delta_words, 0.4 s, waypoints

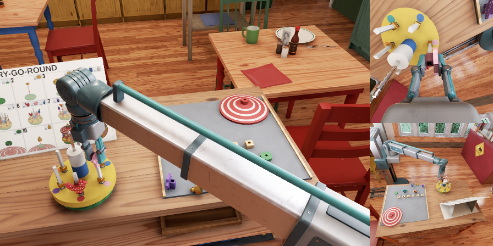R -253 630 634, 0 100 0, 94 0 -34, 24. Base. Camera 1649, -1 63 78, 100 1 0

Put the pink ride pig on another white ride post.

R down 11 close 10 B500500500
